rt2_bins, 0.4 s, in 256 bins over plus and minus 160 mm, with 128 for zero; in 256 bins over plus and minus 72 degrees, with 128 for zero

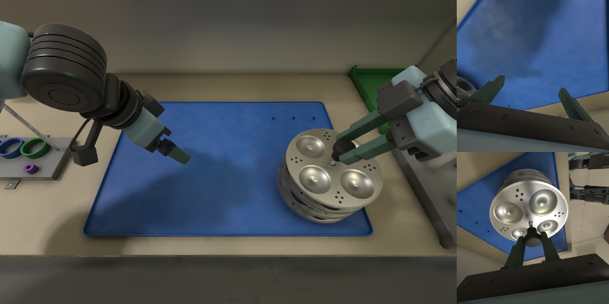R 384 -197 173, 8 44 -90, -98 18 0, 32. L 446 130 110, 24 -24 -94, 70 71 0, 110. Base. Head 0 56. Camera 192 0 441, 56 0 -83, 0 -100 0

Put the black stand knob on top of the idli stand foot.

0 128 127 125 128 128 128 208 128 128 128 128 128 128 0 128 128 128 128 128
